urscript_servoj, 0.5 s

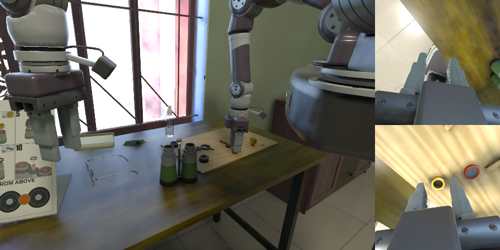R joints 19 51 35 103 -1 -10 -53, 317 -278 37, 0 0 -100, 56 -83 0, 40. L joints 14 31 26 88 0 35 0, 466 292 226, 0 0 -100, 25 -97 0, 36. Torso joints 786. Base. Camera 133 481 382, 44 -84 -33, -88 -47 3
servoj([0.3376, 0.8918, 0.6191, 1.8051, -0.0101, -0.1722, -0.9246]) # right
rq_move(148) # right
servoj([0.2526, 0.5403, 0.4586, 1.5335, 0.0068, 0.6097, -0.0007]) # left
rq_move(157) # left
set_torso([0.786])
set_base([0.000, 0.000, 0.0000])

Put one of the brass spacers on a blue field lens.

servoj([0.3399, 0.9344, 0.6251, 1.7691, -0.0096, -0.1867, -0.9274]) # right
